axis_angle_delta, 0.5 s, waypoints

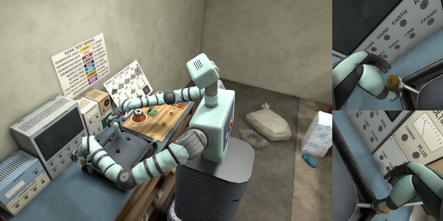R 642 50 875, 0 0 -100, 95 30 0, 54, tips 14 4 105, 20 71 106, 6 70 105. L 647 363 874, 0 0 -100, -98 -21 0, 50, tips 12 -8 104, 20 -71 105, 5 -70 106. Base. Camera -98 873 1868, 32 -71 -63, -91 -41 0

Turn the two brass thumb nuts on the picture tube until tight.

right position: 0.8 -3.5 -0.1; rotation: -0.28 0.02 -0.96 0.2; gripper: 5.0; thumb: 0.0 0.5 0.0; index: 0.0 0.0 0.0; middle: 0.0 0.0 0.0
left position: 1.9 -1.5 0.0; rotation: -0.74 0.57 -0.35 0.1; thumb: 0.0 0.0 0.0; index: 0.0 0.0 0.0; middle: 0.0 0.0 0.0
base: 0.0 0.0 0.0
